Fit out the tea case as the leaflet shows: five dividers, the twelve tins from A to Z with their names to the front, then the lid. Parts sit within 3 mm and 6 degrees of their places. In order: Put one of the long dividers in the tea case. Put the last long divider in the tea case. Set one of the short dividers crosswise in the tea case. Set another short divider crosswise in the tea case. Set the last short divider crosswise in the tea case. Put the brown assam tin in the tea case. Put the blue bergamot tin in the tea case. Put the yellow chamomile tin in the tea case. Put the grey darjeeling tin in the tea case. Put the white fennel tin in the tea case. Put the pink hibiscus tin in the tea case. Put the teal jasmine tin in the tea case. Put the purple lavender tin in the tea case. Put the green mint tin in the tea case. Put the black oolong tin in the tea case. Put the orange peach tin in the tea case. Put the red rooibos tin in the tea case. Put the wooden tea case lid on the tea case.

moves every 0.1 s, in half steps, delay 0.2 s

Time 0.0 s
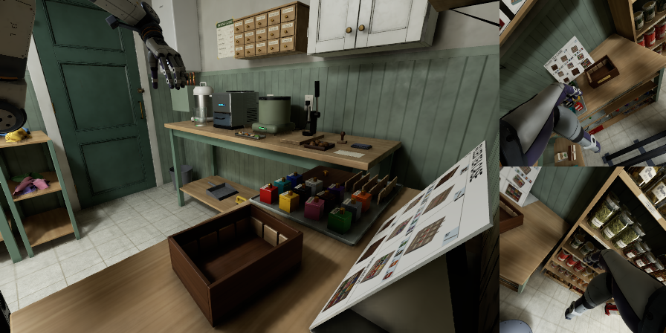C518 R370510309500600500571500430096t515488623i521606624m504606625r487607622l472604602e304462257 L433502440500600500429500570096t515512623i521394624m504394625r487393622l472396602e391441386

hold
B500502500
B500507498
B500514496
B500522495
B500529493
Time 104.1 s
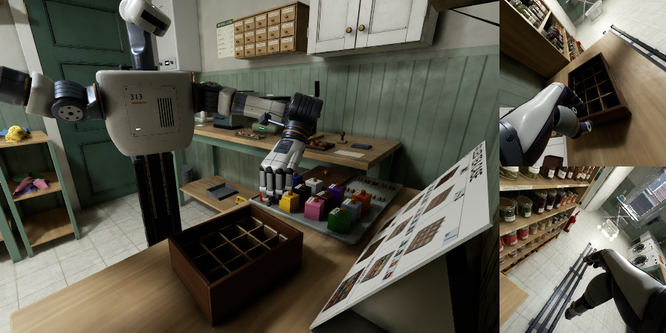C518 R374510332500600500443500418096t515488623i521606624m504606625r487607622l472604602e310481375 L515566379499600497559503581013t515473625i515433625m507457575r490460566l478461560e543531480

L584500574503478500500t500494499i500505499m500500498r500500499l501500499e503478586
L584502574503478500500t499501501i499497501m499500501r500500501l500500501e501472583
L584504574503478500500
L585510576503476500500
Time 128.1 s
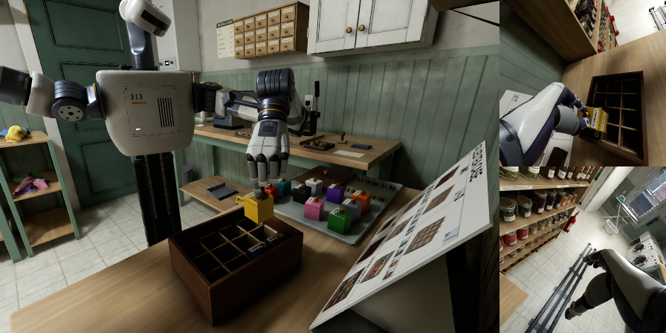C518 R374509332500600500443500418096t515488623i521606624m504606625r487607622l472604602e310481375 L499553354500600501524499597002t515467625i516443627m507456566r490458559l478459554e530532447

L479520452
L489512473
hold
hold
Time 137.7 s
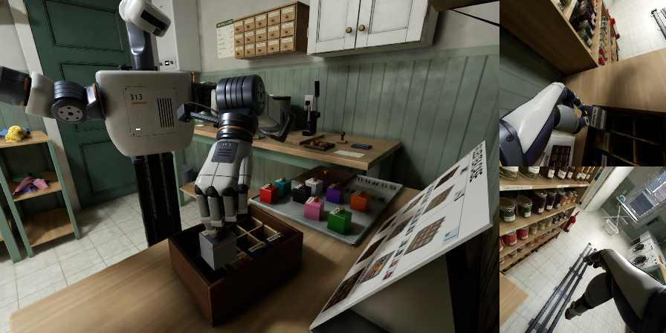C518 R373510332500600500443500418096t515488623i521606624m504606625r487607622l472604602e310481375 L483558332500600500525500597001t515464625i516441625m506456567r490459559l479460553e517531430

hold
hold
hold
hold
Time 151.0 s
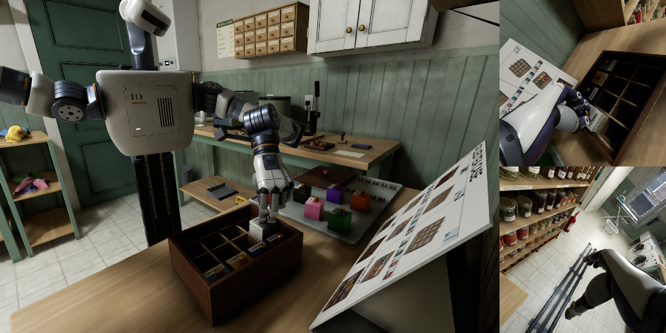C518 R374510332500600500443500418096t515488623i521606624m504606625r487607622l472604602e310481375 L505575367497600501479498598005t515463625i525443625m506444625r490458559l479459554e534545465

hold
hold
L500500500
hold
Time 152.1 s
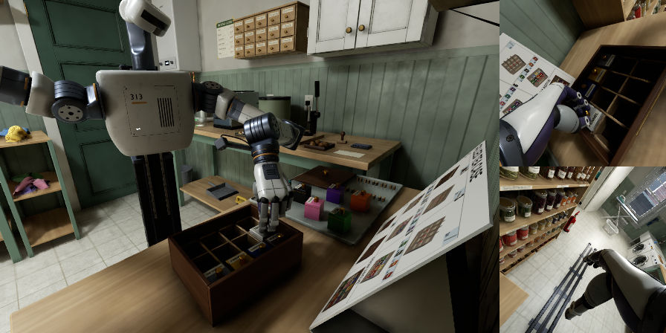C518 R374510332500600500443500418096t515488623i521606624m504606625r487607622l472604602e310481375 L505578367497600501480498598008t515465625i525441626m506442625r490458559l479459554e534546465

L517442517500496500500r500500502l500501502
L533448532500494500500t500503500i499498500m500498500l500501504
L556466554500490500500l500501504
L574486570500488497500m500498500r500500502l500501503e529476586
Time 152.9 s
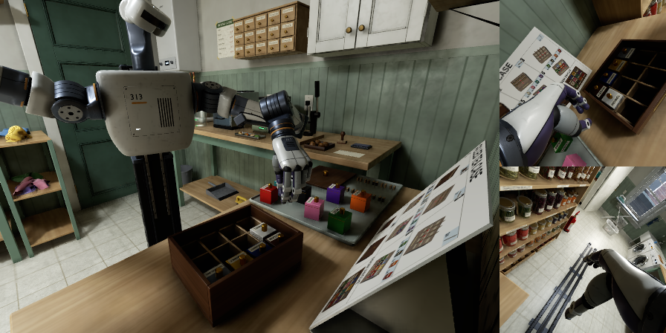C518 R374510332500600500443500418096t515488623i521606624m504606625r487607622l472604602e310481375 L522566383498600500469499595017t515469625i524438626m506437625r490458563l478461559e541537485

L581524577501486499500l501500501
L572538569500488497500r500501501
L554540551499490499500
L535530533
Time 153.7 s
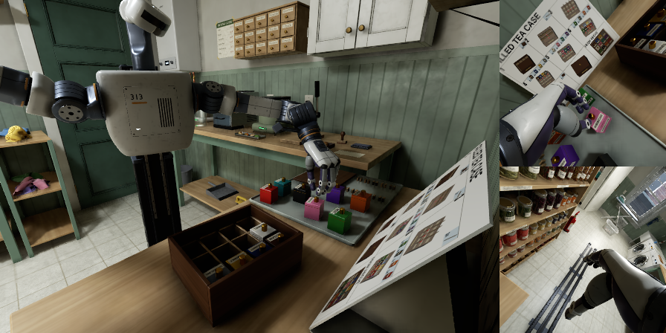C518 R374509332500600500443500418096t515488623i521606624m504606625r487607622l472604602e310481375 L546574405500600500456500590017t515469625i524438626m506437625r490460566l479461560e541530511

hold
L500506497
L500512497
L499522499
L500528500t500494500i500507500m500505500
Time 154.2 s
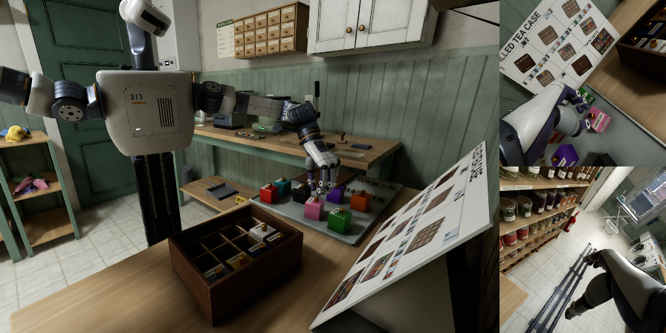C518 R374509332500600500443500418096t515488623i521606624m504606625r487607622l472604602e310481375 L545575405500600500455500590017t515469625i524438626m506437625r490460566l479461560e541530510

L500528500
L500520500t500494499i500507499m500505500
Lt500498499i500504499m500505500
Li500502499m500505500
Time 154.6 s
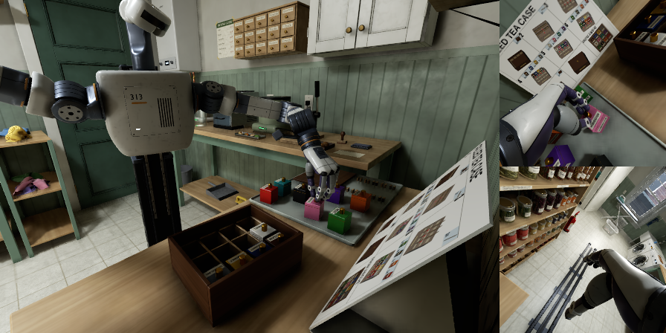C518 R374509332500600500443500418096t515488623i521606624m504606625r487607622l472604602e310481375 L545580405500600500455500590008t515465625i524443626m506442625r490460566l479461560e541532510

Lt500496499i499503499m500501499l500500499
Lt501493498i499503499r500499498l500500498
Lr500500497l500500497
Lt501495499m500501499
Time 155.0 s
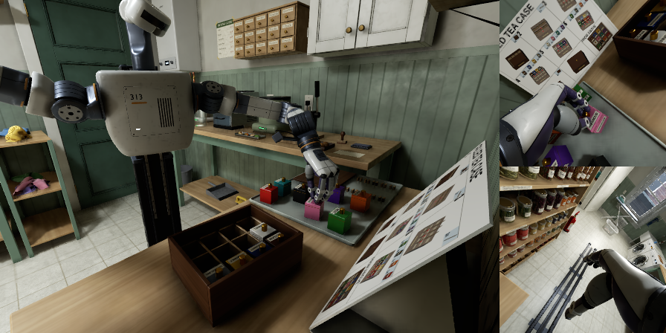C518 R374510332500600500443500418096t515488623i521606624m504606625r487607622l472604602e310481375 L545580405500600500455500590006t515465624i524444625m506444625r490460566l479461560e541532510

Lr500500497l500500498
L500492500l500499498
L500480500
L501454499
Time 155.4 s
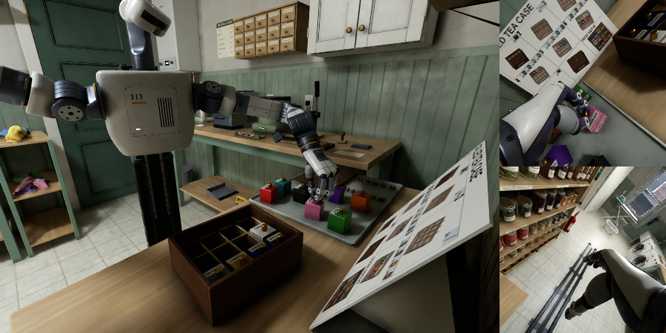C518 R374510332500600500443500418096t515488623i521606624m504606625r487607622l472604602e310481375 L545580405500600500455500590006t515464624i524444626m506443625r490460562l478461557e541532510

L500424500
L496402496
L487396488500502500500t501494498r500499499l501500499e509480473
L471412472500506500500i499504499m500502499r500499498
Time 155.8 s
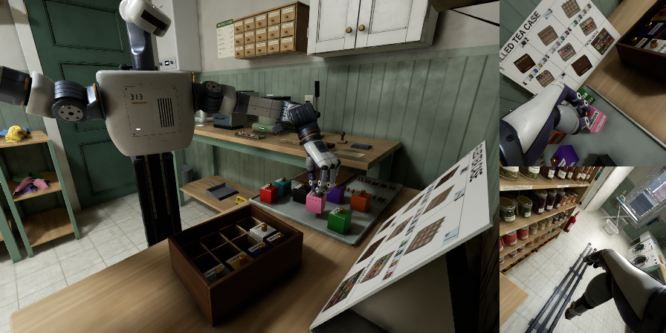C518 R374510332500600500443500418096t515488623i521606624m504606625r487607622l472604602e310481375 L546569405500600500455500589006t515464624i524444626m506443625r490460561l478460555e541529509

L454440456501510499500
L436468442501512501500l500500499
L425486431501512501500
L418496424500514500500
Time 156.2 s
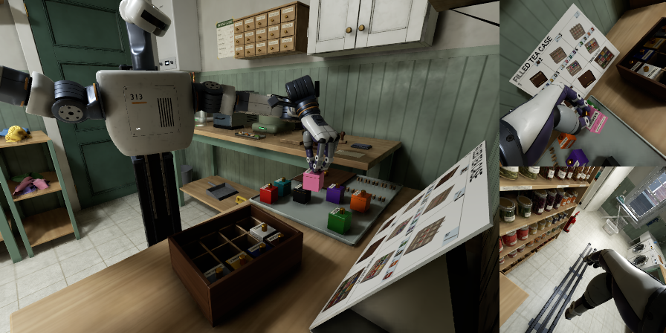C518 R374509332500600500443500418096t515488623i521606624m504606625r487607622l472604602e310481375 L539554399500600500460500592005t515464624i524444626m507443625r490459560l479460554e543529498

L416500423500514500500
L418500424500514500500
L418500424500514500500e482510406
L416502423499514499500e477506406
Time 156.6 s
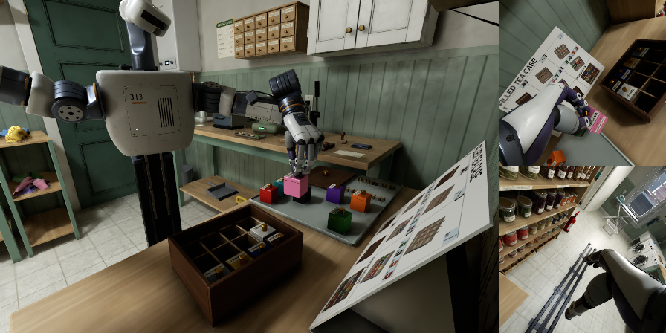C518 R374510332500600500443500418096t515488623i521606624m504606625r487607622l472604602e310481375 L522553384500600500468500595005t515464624i524444626m507443625r490459559l478460554e541534478

L416506423499514501500
L422512428499514501500
L429520435499514501500
L444522449499510499500
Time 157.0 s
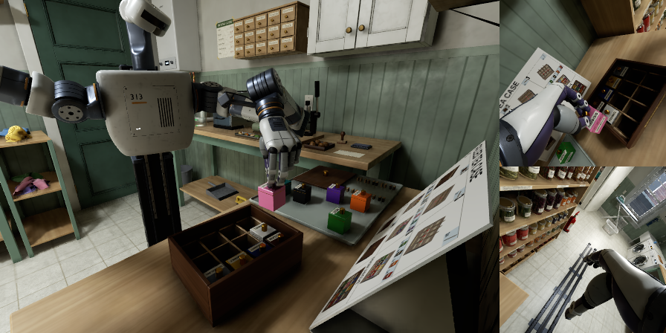C518 R374510332500600500443500418096t515488623i521606624m504606625r487607622l472604602e310481375 L506554368499600500478500598005t515464624i524444626m507443625r490459559l478460554e536536459

L464518466499506499500
L481510482
L491504495
hold
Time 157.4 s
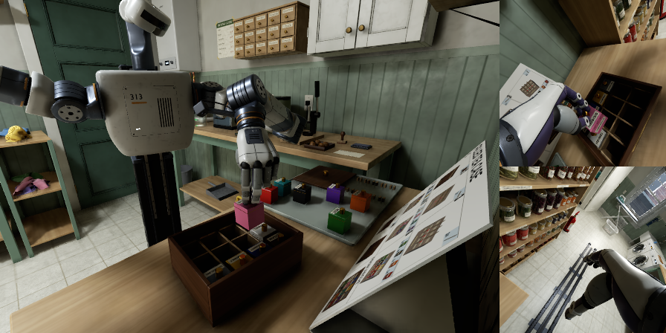C518 R373510332500600500443500418096t515488623i521606624m504606625r487607622l472604602e310481375 L495558359500600500484500599005t515464624i524444626m507443625r490459559l478460554e531538451

L500500500
hold
hold
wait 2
L501506501499502504500
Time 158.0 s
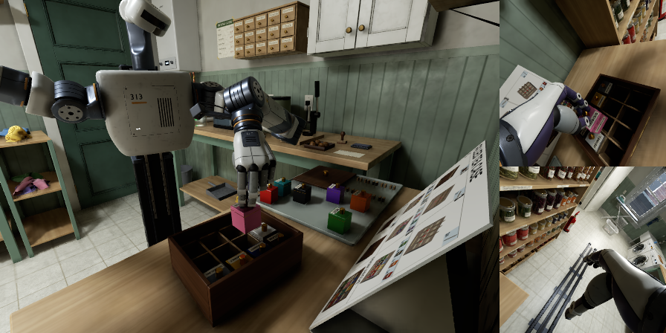C518 R374510332500600500443500418096t515488623i521606624m504606625r487607622l472604602e310481375 L495558359500600500484500599005t515464624i524444626m507443625r490459559l478460554e531538451

L501514501497502506500
L501530501496500507500
L500542503496500507500
L500556503
L500560500
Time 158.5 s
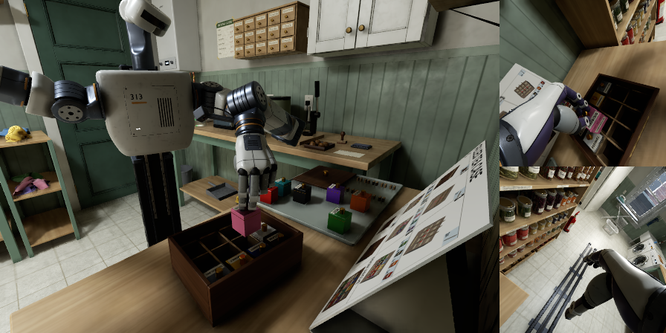C518 R374510332500600500443500418096t515488623i521606624m504606625r487607622l472604602e310481375 L495562359496600498485502599005t515464624i524444626m507443625r490459559l478460554e531542454

L500560500
L500552500
L500538500e500508508
L500524500e500504506
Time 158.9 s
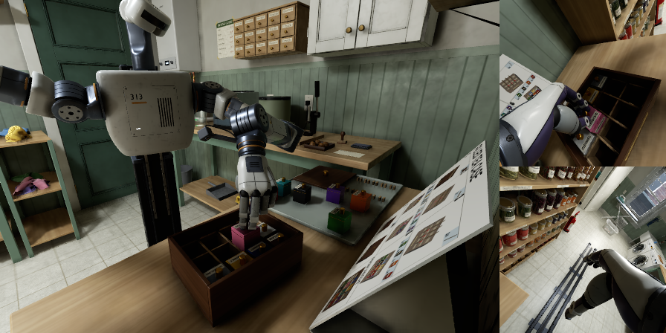C518 R374510332500600500443500418096t515488623i521606624m504606625r487607622l472604602e310481375 L495574359494600497485502599005t515464624i524444626m507443625r490459559l478460554e530547457

hold
hold
L499500499
hold
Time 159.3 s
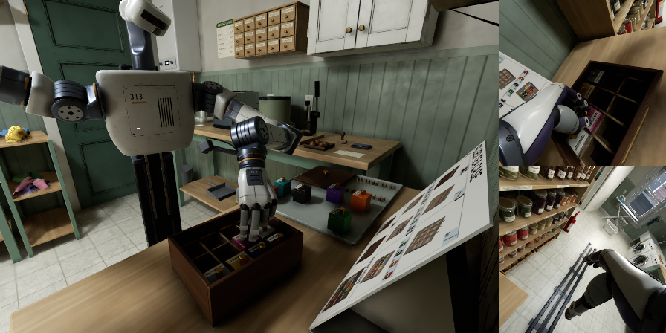C518 R374509332500600500443500418096t515488623i521606624m504606625r487607622l472604602e310481375 L495578359494600497485502599005t515464624i524444626m507443625r490459559l478460554e530548458

L500500500
Lt500497499i500502499m500501500
Lt500499500i500499500m500500501
L500498500t500502500i500498500m500498500
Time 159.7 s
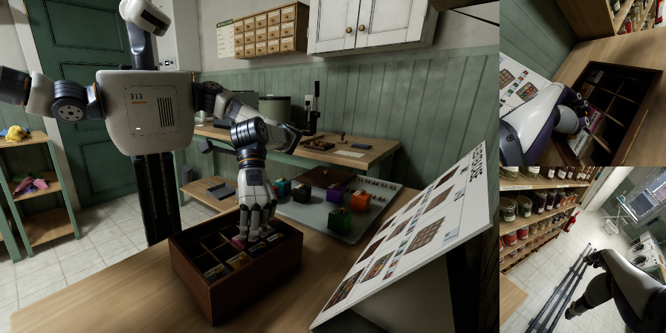C518 R374510332500600500443500418096t515488623i521606624m504606625r487607622l472604602e310481375 L495578359494600497485502599006t515465624i524444626m507443625r490459559l478460554e530548458

L500496500t500503500i500497500m500497500
L500484500
L501462501t500501500m500499500
L505446513500504500500i500498500r500500502l500500502
L511442529500508500500r500502503l501502503
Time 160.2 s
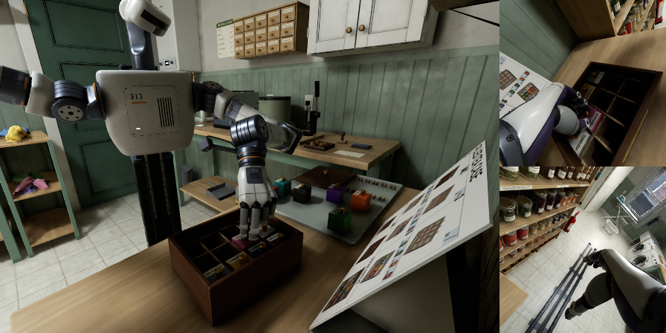C518 R374510332500600500443500418096t515488623i521606624m504606625r487607622l472604602e310481375 L495575359494600497485502599012t515467624i524441626m507440625r490459559l478460554e530547457

L520454555500514500500t500502500i499496500m500497500r500502503
L532478583501518499500r500501503l501501503
L541494602500524497500i500498500l500500503
L544500611500526497500r500500502l500500502
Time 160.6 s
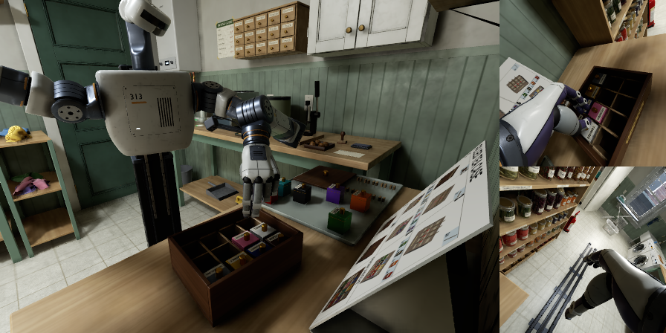C518 R373510332500600500443500418096t515488623i521606624m504606625r487607622l472604602e310481375 L499566369495600497494502600016t515468624i523437626m507438625r490461563l479462557e536542466

L544500614501528499500r500500502
L542500615501528499500
L542500615501528499500r500499501
L542500615501528499500
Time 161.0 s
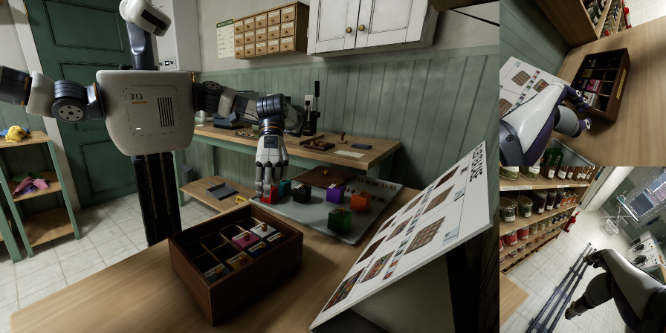C518 R374510332500600500443500418096t515488623i521606624m504606625r487607622l472604602e310481375 L508566392497600498512502599017t515469624i524437626m507437625r490461566l479462559e541537492

L545502615501528499500
L545500615501528499500
L545502615501528499500
L545506615501528499500
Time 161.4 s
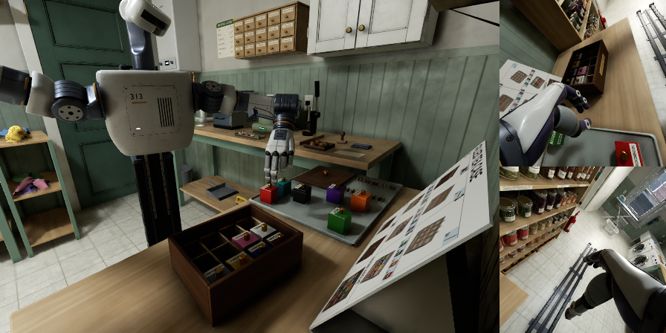C518 R374509332500600500443500418096t515488623i521606624m504606625r487607622l472604602e310481375 L516566415498600499531502595017t515469624i524437626m507437625r490460566l479462559e540524518

L542518609501526499500
L538534600501524499500e459430563
L533540581501520499500e468456542
L524534556501514499500e481474523
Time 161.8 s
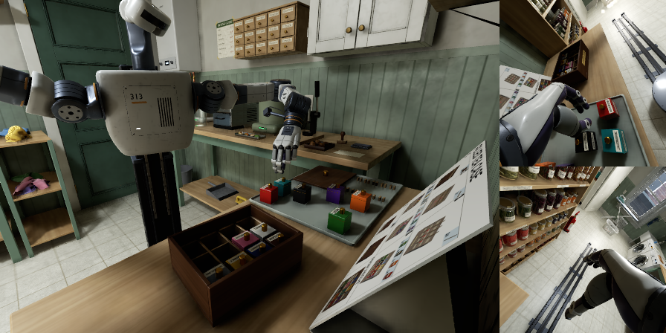C518 R373509332500600500443500418096t515488623i521606624m504606625r487607622l472604602e310481375 L524569437500600500548500588017t515469624i524437626m507437625r490460566l479462559e531505536

L512524531501508499500
L505512513
hold
L500500500
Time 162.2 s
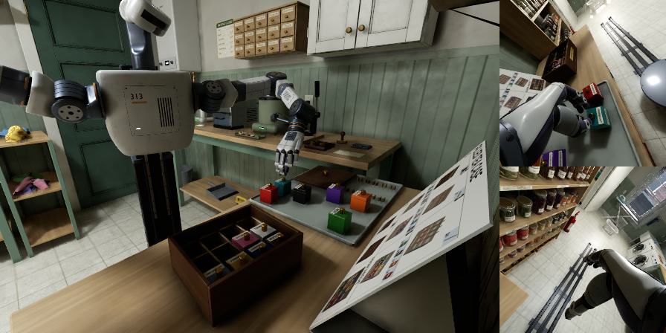C518 R374509332500600500443500418096t515488623i521606624m504606625r487607622l472604602e310481375 L528574445500600500554500584017t515469624i524437626m507437625r490460566l479462559e529501539

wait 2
L499506499
L499512499
L499522499
L499528499t500496500i500507500m500505500
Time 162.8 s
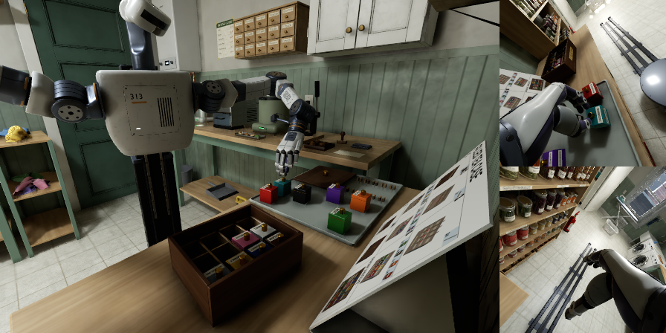C518 R374510332500600500443500418096t515488623i521606624m504606625r487607622l472604602e310481375 L528575445500600500554500584017t515469624i524437626m507437625r490460566l479462559e529501539

L499526499
L500518500t500496500i500507499m500505500
L500508500t500496500i500507499m500505500
Lt501500500i500502499m500505500
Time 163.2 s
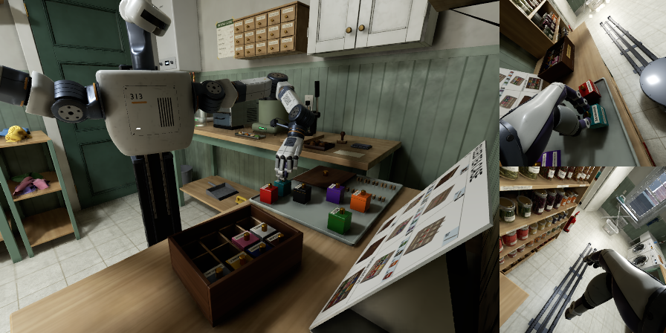C518 R374510332500600500443500418096t515488623i521606624m504606625r487607622l472604602e310481375 L527580444500600500554500584009t515466624i524443626m507441625r490460566l479462559e530503538

Lt500499499m500501499
Lt501493498i499502499m499502498r500500498l500499499
Lt501494499i499502500m499500499r500500497l501499498
Ll501499498
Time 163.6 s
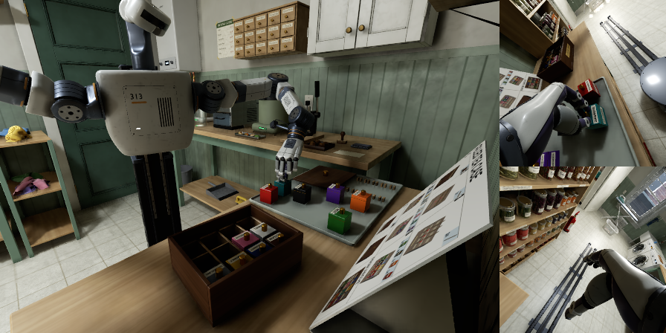C518 R374510332500600500443500418096t515488623i521606624m504606625r487607622l472604602e310481375 L527580444500600500554500584007t515466624i524445625m507444625r490460566l479462559e530503538

Lt500496499r500500497l500500498
L500492500i499503499r500499498l500500498
L500476500r500499498
L501446499
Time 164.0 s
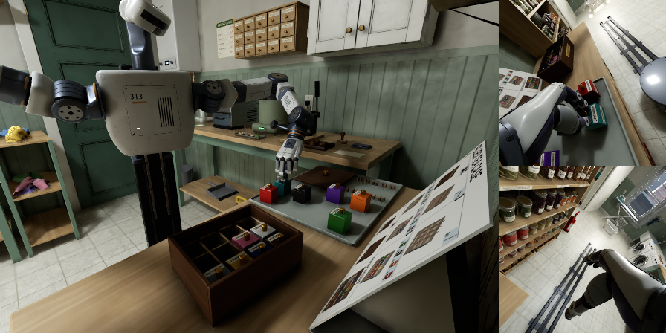C518 R374510332500600500443500418096t515488623i521606624m504606625r487607622l472604602e310481375 L527580445500600500554500584006t515465624i524444626m506443625r490460562l479461556e530503538

L500412497
L496394490
L487396476m500502499r500500499l500499499
L479420452t501495498
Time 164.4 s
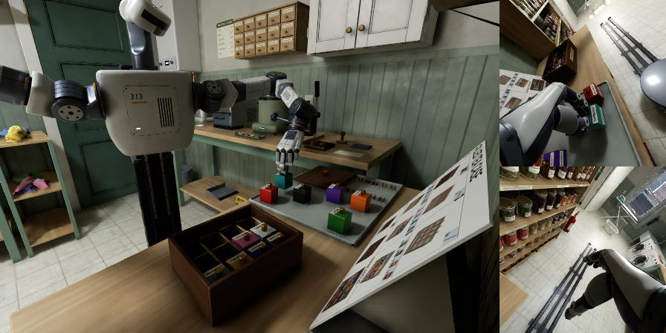C518 R374509332500600500443500418096t515488623i521606624m504606625r487607622l472604602e310481375 L527567444501600500554500584006t514465624i524445626m506443625r490459561l479461555e528500540

L469454426501502501500r500499498l500499499
L459480403
L454494392l500500499
L451498389499502501500
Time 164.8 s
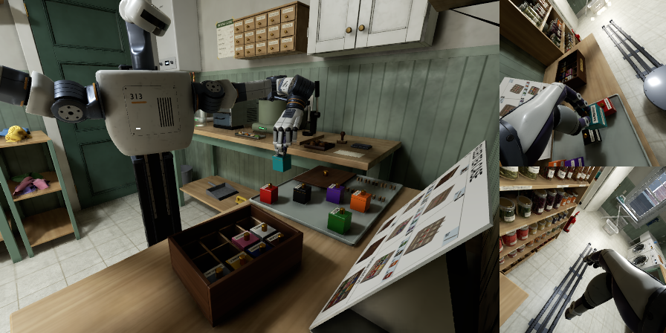C518 R373509332500600500443500418096t515488623i521606624m504606625r487607622l472604602e310481375 L522553433500600500555499584005t514464624i524444626m506443625r490458560l478459554e535512530

L448498387
L448498387499504499500e519566358
L446500385
L448500387
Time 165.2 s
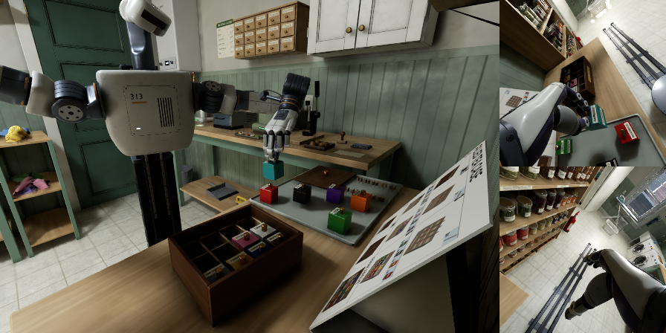C518 R374509332500600500443500418096t515488623i521606624m504606625r487607622l472604602e310481375 L512553411499600500555500583005t515464624i524444626m506443625r490458559l478460554e542530502

L449500388500502500500
L451500389
L449500388499502499500
L451502389499502499500t500496499i499504498
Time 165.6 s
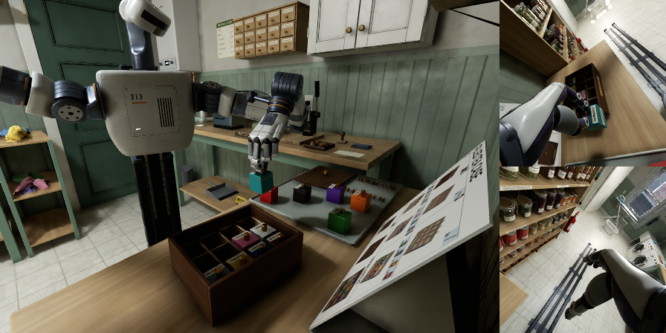C518 R374509332500600500443500418096t515488623i521606624m504606625r487607622l472604602e310481375 L502553388500600501557500582005t515464624i524444626m506443625r490458559l478460554e540536474

L449502388
L451510392497502500500
L455520402497502500500
L466524423
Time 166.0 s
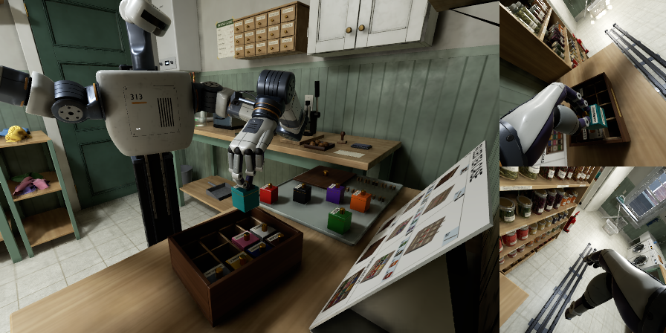C518 R374510332500600500443500418096t515488623i521606624m504606625r487607622l472604602e310481375 L492553365500600501558499581005t514465624i524445625m506444625r490458559l478460554e532537451

L479520447499502499500
L489512471
L497506489
hold
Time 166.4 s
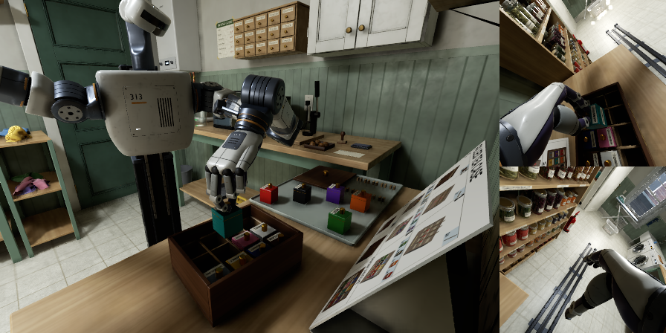C518 R373510332500600500443500418096t515488623i521606624m504606625r487607622l472604602e310481375 L485557351501600501559499581005t514465624i524445625m506444625r490458559l478460554e525537441

hold
hold
hold
hold
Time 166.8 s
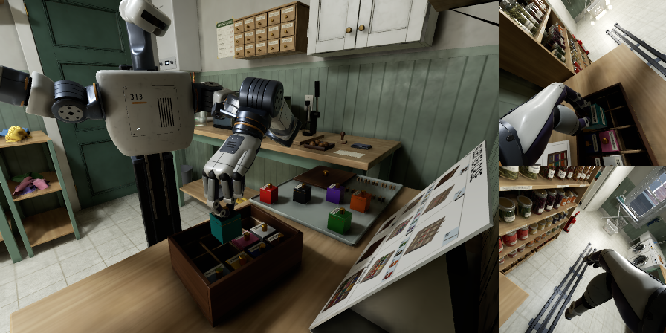C518 R374510332500600500443500418096t515488623i521606624m504606625r487607622l472604602e310481375 L485558350501600500559500581005t514465624i524445625m506444625r490458559l478460554e525537441

hold
L500506500499500501500
L500516503499498504500
L500530503499498504500
L500542503497498503500e503522517
L499556501e502524516
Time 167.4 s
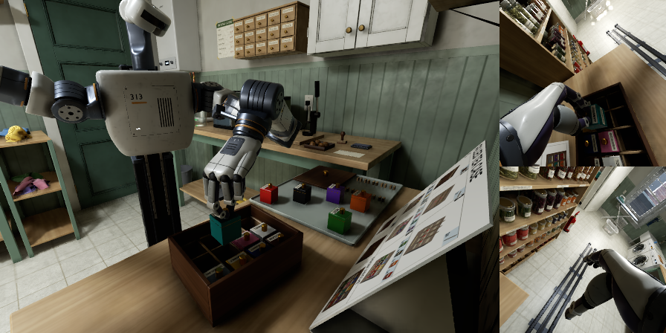C518 R374510332500600500443500418096t515488623i521606624m504606625r487607622l472604602e310481375 L485560351499600499559501581005t514465624i524445625m506444625r490458559l478460554e525539443

L500562500499500501500e499526516
L500560500
L500550500
L500538500
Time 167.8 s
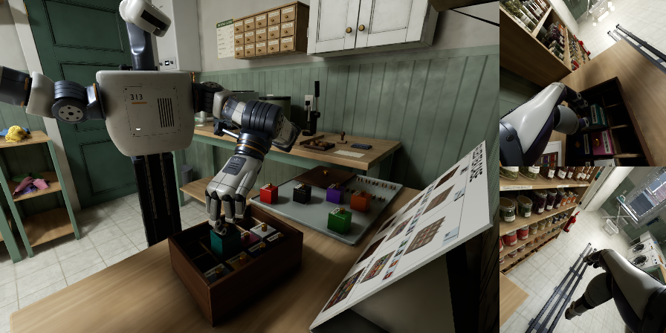C518 R374509332500600500443500418096t515488623i521606624m504606625r487607622l472604602e310481375 L485571351498600499558503581005t514465624i524445625m506444625r490458559l478460554e525544445

L500522500
L500510500
hold
hold
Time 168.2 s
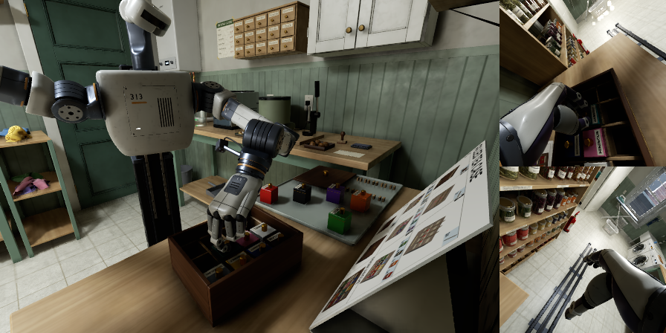C518 R374510332500600500443500418096t515488623i521606624m504606625r487607622l472604602e310481375 L485578351498600498558503581005t514465624i524445625m506444625r490458559l478460554e524547446

hold
Lt500498500i500502500m500501500
L500498500t500499500i500501500m500501500
L500496500t500502500i500498500m500498500
L500492500
L501474501
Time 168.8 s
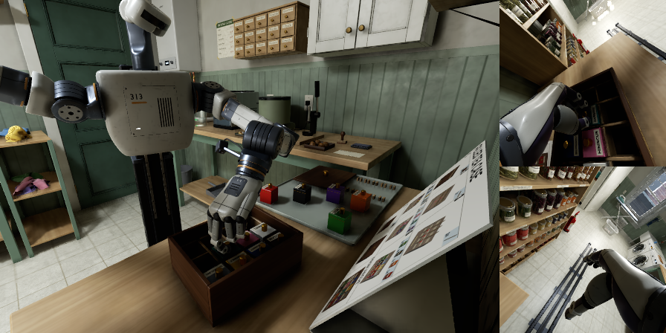C518 R374510332500600500443500418096t515488623i521606624m504606625r487607622l472604602e310481375 L485578351498600498558503581006t514465624i524445626m506443625r490458559l478460554e524547446

L504454504500498500500m500499500
L514442514500494500500t501499500i500497500m500499500r500500502l500500502
L529446528500488500500t501502500i500494500m500496500r500502503l501502503
L552466550500480500500i500495500r500502504
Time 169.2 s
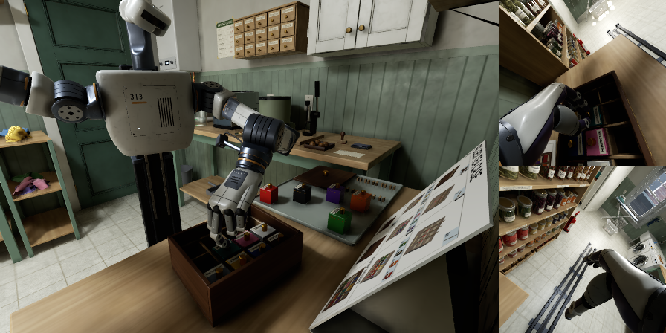C518 R374510332500600500443500418096t515488623i521606624m504606625r487607622l472604602e310481375 L486572351498600498558503582010t514467624i524443625m506441625r490458559l478460554e526544446

L572488566501474501500r500502503l501501503
L584500577503470500500r500500502
L588500581503468500500r500500502
L588500584501468499500l500500501
